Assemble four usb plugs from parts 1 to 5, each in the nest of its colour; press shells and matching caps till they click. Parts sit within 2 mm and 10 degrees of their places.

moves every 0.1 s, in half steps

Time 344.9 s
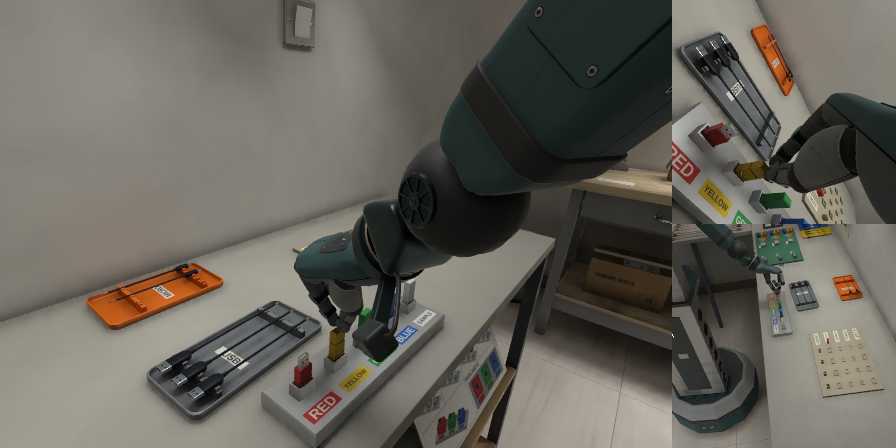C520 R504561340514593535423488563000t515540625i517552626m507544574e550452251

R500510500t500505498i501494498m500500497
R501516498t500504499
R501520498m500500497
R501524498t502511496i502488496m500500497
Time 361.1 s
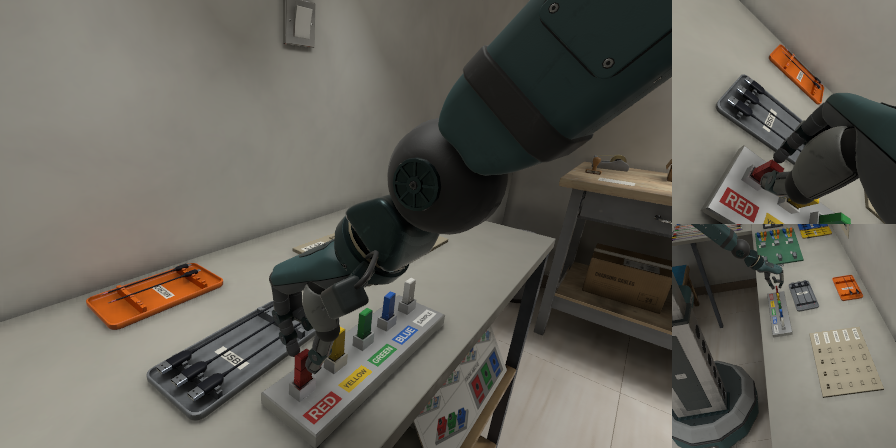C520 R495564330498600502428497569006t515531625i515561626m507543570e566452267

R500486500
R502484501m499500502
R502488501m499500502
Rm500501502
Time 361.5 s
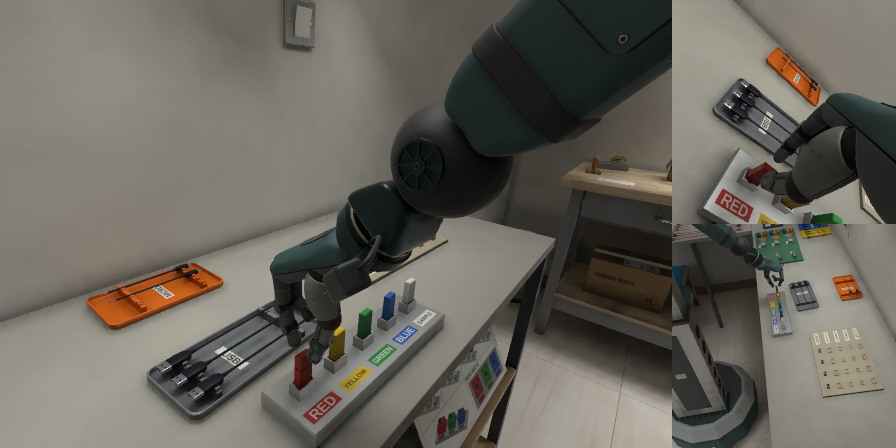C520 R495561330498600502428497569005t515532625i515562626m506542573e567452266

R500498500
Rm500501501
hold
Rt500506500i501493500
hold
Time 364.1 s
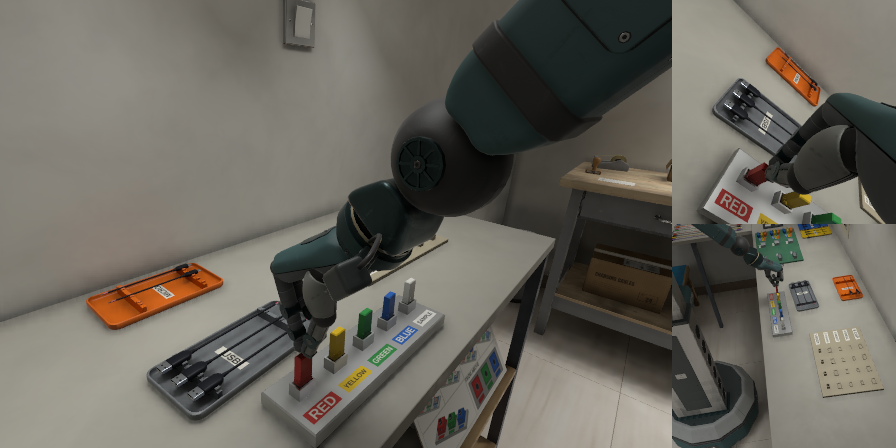C520 R495561330498600502428497569000t515541624i517551625m506544569e568452265

R500496500i502490496
R500478500t501504498i501496499m500500501
R503456503500502500500t501493499i499511501m500500504
R518440510500504500500t501485500i498522502m500500505
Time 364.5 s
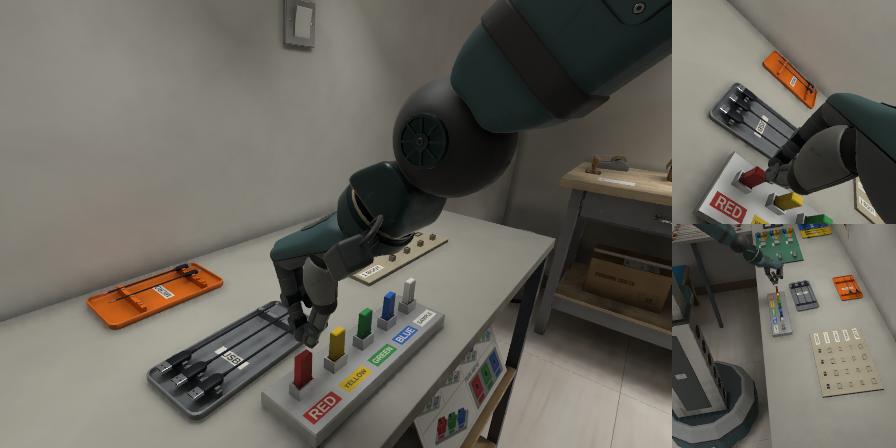C520 R495557330498600502428497569000t515539624i517551626m506544570e570451263

R535436522500510500500i498521501m500500504
R558456535500516500500i499511499
R575480547500520500500t500496500
R582496551500522500500i500500499
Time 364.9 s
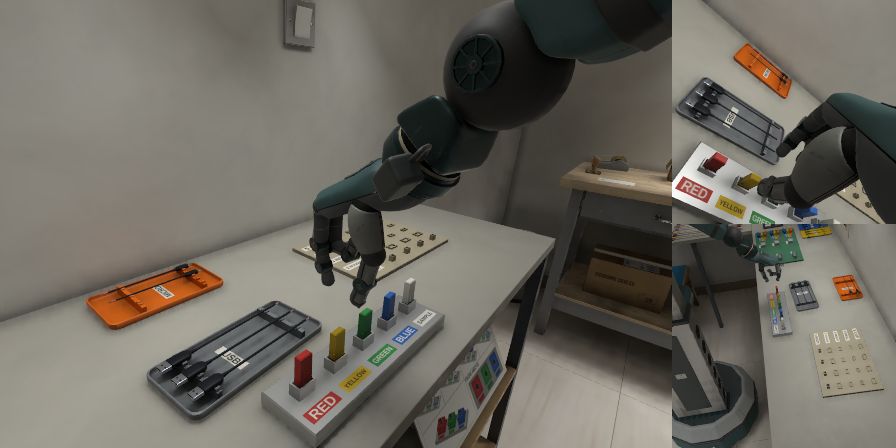C520 R506547337498600503436497577017t515525625i515569625m506544574e577449259

R580500551501522498500
R570502543501518498500
R556502535501514498500
R534500519
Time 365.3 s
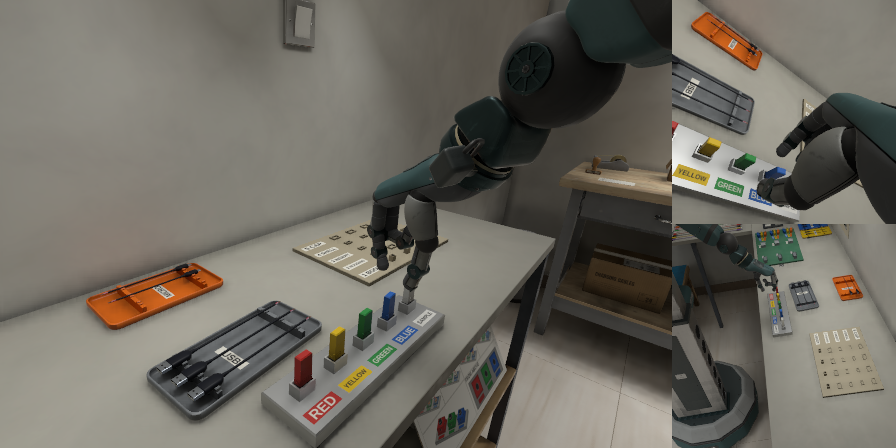C520 R521547345499600503447497585017t515524625i515570625m506544574e580448258

hold
R503500503500502500500
hold
R502500501500500500500
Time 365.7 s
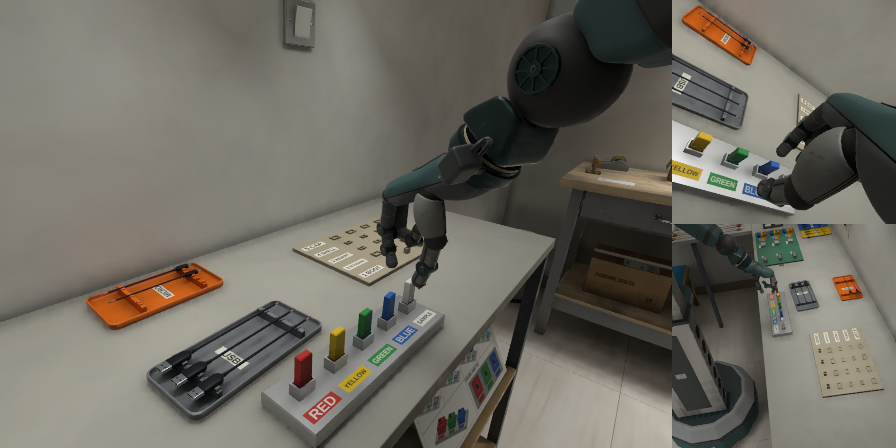C520 R522547346499600503448497585017t515524625i515570625m506544574e580448259

hold
R500500500
hold
hold
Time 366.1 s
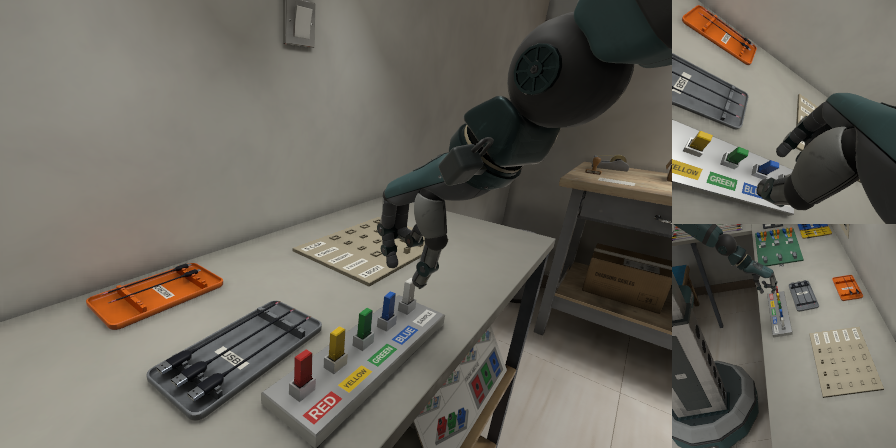C520 R522547346499600503448497585017t515524625i515570625m506544574e580448258

hold
hold
hold
hold
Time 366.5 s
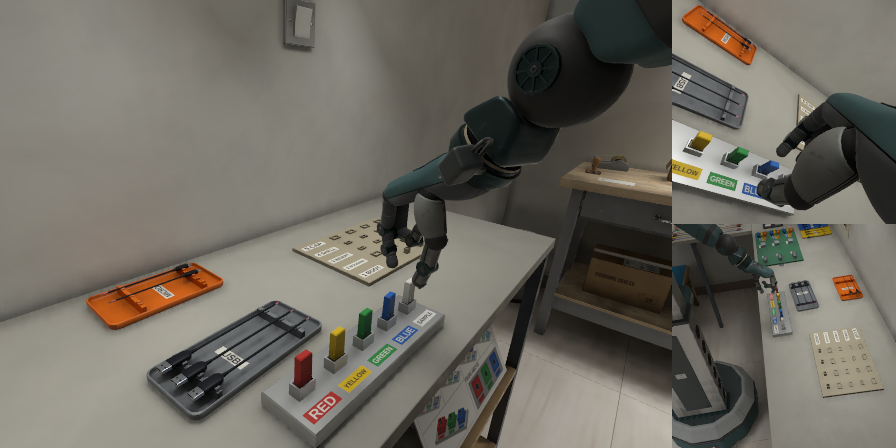C520 R522547346499600503448497585017t515524625i515570625m506544574e580448258

done
